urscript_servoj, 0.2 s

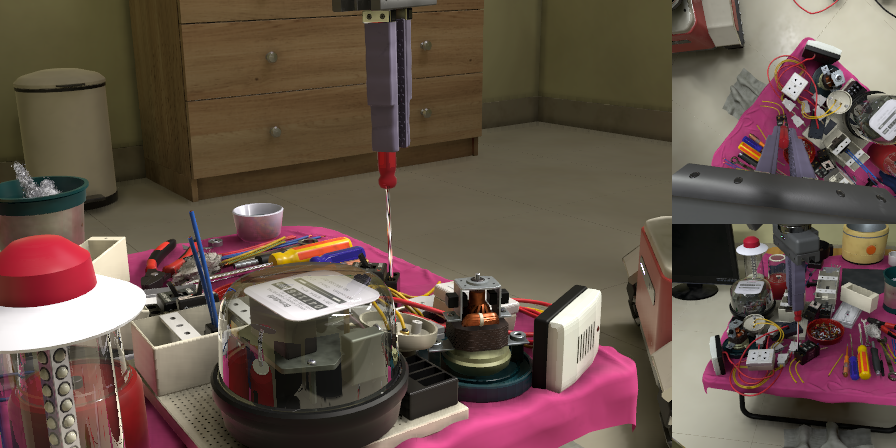R joints -35 92 43 0 46 -131, 596 406 175, -1 -1 -100, 25 97 -1, 15. Camera 461 1158 307, 24 -93 -27, -97 -24 -3
servoj([-0.6145, 1.6040, 0.7567, 0.0004, 0.7946, -2.2789])
rq_move(224)

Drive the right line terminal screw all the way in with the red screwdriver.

servoj([-0.6171, 1.6109, 0.7514, -0.0021, 0.7886, -1.8206])
rq_move(242)
